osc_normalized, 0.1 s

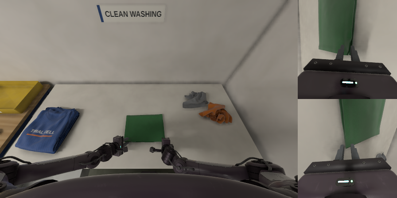R 375 -104 830, 59 0 -81, 81 0 59, 20. L 385 156 830, 54 -38 -75, -81 0 -59, 20. Base. Head 0 52. Camera 130 1 1640, 61 0 -79, 0 -100 0

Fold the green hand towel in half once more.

[-0.034, -0.001, 0.002, 0.000, 0.000, 0.000, 0.63, -0.036, -0.002, 0.007, 0.000, 0.000, 0.000, 0.64, 0.000, 0.000, 0.000, 0.000, 0.000]
